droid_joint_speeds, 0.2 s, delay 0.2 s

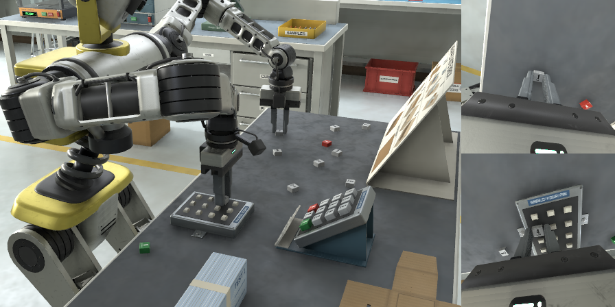R joints 105 4 -109 116 -84 68 -72, 276 36 41, 0 0 -100, 0 -100 0, 25. L joints 36 111 -63 115 -84 61 -73, 257 496 20, 0 0 -100, 98 18 0, 20. Torso joints 355. Base. Camera 670 -878 588, -35 84 -41, 93 38 -1

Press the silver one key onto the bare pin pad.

[0.07, 0.26, 0.12, 0.22, 0.18, 0.09, -0.24, 0.70, 0.03, 0.04, 0.17, 0.21, 0.00, 0.16, -0.03, 1.00, 0.000, 0.000, 0.000, 0.00]
